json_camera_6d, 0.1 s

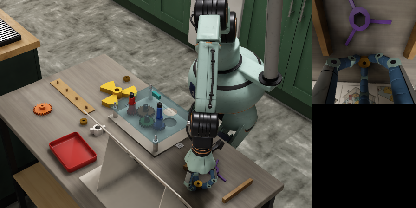R 132 252 1464, -1 77 63, 22 62 -75, 22, tips 0 -18 145, 17 10 145, -16 10 145. Base. Camera 1115, 2 -78 -63
{"arm": {"position": [0.132, 0.252, 1.464], "rotation": [0.975, -0.130, 0.181, 0.222, 0.619, -0.753], "gripper": 0.022, "thumb": [0.000, -0.018, 0.145], "index": [0.017, 0.010, 0.145], "middle": [-0.016, 0.010, 0.145]}, "base": [0.000, 0.000, 0.000]}

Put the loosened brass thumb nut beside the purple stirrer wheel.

{"arm": {"position": [0.132, 0.252, 1.464], "rotation": [0.975, -0.130, 0.181, 0.223, 0.619, -0.753], "gripper": 0.020, "thumb": [0.000, -0.019, 0.145], "index": [0.018, 0.010, 0.145], "middle": [-0.017, 0.011, 0.145]}, "base": [0.000, 0.000, 0.000]}
